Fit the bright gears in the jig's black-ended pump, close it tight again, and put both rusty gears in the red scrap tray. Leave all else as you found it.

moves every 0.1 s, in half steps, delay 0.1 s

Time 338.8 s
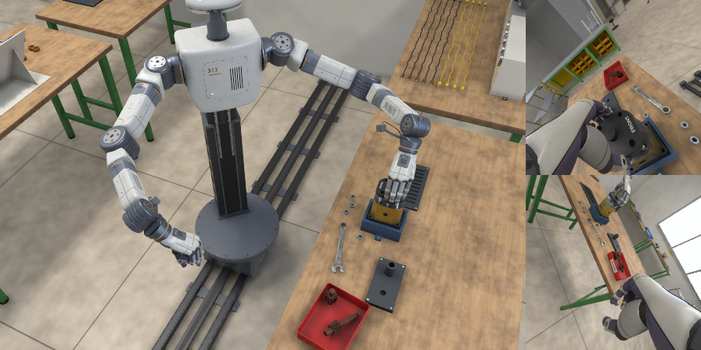C546 R439784439503597476600498506014t515527625i515568626m507544574r490541566l479539560e380740520 L599787511500600500540500591076t515497625i521407626m504406626r488406621l473412609e586753608

L497492503
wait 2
L499494501
L499500501
L498504504
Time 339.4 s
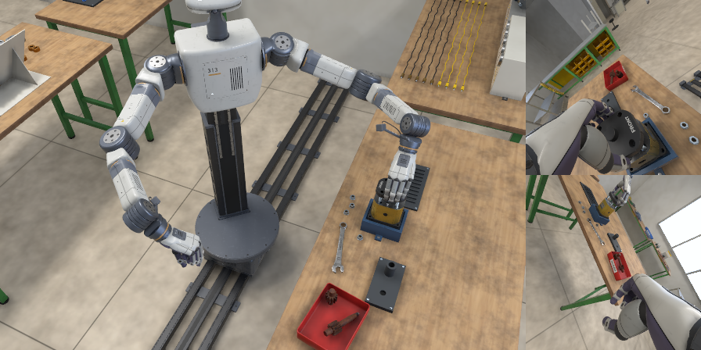C546 R439784439503597476600498506014t515527625i515568626m507544574r490541566l479539560e380740520 L599787512500600500540500591076t515497625i521407626m504406626r488406621l473411609e586753609

L498506504
L499504501
L499504501
L497504500
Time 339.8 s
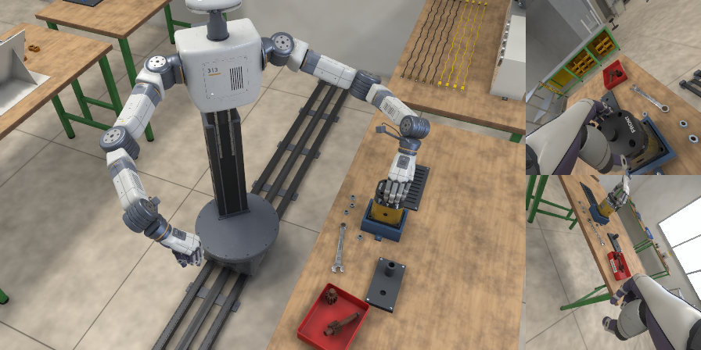C546 R439784439503597476600498506014t515527625i515568626m507544574r490541566l479539560e380740520 L599790512500600500540500591076t515497625i521407626m504406626r488406621l473411609e586754609

hold
hold
hold
L497500503
